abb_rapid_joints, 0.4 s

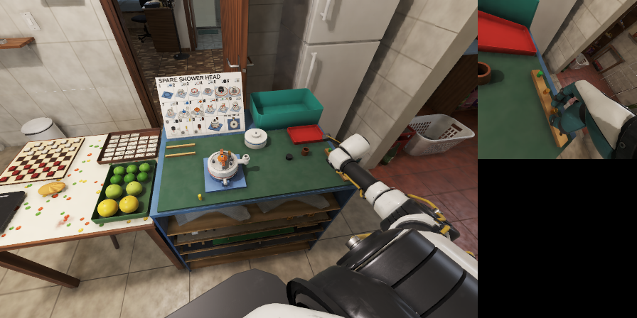R joints -2 54 68 22 -56 67, 344 -713 42, 0 0 -100, 35 -94 0, 16, tips 15 31 124, 24 62 125, 6 62 125, -10 40 66, -21 39 60. Torso joints 439. Base. Camera 61 -45 701, 59 -33 -73, -48 -87 0
MoveAbsJ [-1.8,54.3,68.1,21.6,-55.6,66.5], vmax, fine, tool0;
g_MoveTo 16.4;
Set_thumb [15.0,30.8,123.8];
Set_index [24.0,62.0,125.4];
Set_middle [6.4,62.3,124.9];
Set_ring [-9.7,40.1,66.0];
Set_little [-21.0,38.8,59.9];
Set_torso [438.6];
Set_base [0.0,0.0,0.0];

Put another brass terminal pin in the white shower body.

g_MoveTo 4.6;
Set_thumb [15.0,36.4,123.9];
Set_index [24.1,53.4,125.5];
Set_middle [6.4,55.4,125.0];
Set_ring [-9.7,40.2,65.9];
Set_little [-20.7,38.7,59.9];
Set_base [-0.1,-0.2,0.0];
